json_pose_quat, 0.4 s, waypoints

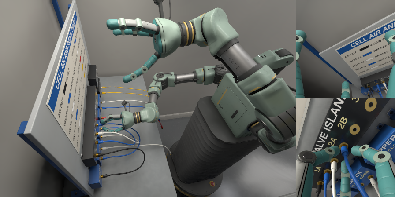R 749 -54 1060, 99 -1 -12, -12 0 -99, 25, tips 0 -21 147, 18 10 147, -18 10 147. L 655 41 1535, 98 0 -17, 0 -100 0, 142, tips 0 82 147, 71 -41 147, -71 -41 147. Base. Camera 675 392 1732, -20 -64 -74, -97 21 8
{"right": {"position": [0.749, -0.054, 1.060], "rotation": [0.467, -0.528, 0.531, -0.471], "gripper": 0.025, "thumb": [0.000, -0.021, 0.147], "index": [0.018, 0.010, 0.147], "middle": [-0.018, 0.010, 0.147]}, "left": {"position": [0.655, 0.041, 1.535], "rotation": [0.001, -0.766, 0.001, -0.643], "gripper": 0.142, "thumb": [0.000, 0.082, 0.147], "index": [0.071, -0.041, 0.147], "middle": [-0.071, -0.041, 0.147]}, "base": [0.000, 0.000, 0.000]}

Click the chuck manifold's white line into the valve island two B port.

{"right": {"position": [0.729, -0.053, 1.094], "rotation": [0.467, -0.530, 0.546, -0.451], "gripper": 0.026}, "left": {"rotation": [0.002, -0.766, 0.001, -0.643]}}
